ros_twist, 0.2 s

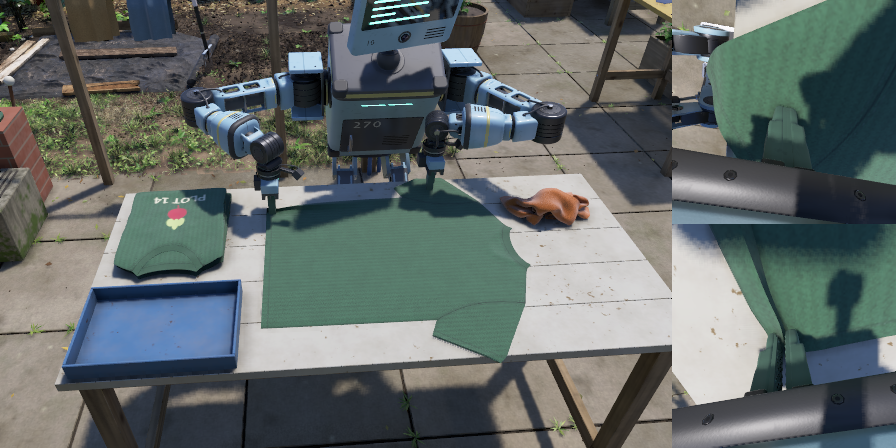R 405 -366 815, 0 0 -100, 100 0 0, 6. L 328 122 817, 1 0 -100, 100 -1 1, 0. Base. Camera 1715 -284 1798, -78 6 -63, 8 100 0

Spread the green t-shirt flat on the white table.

right_twist: {linear: {x: 0.000, y: 0.000, z: 0.000}, angular: {x: 0.00, y: 0.00, z: 0.00}}
right_gripper: {position: 0.007}
left_twist: {linear: {x: -0.003, y: 0.001, z: 0.023}, angular: {x: 0.00, y: 0.00, z: 0.00}}
left_gripper: {position: 0.000}
cmd_vel: {linear: {x: 0.000, y: 0.000}, angular: {z: 0.00}}
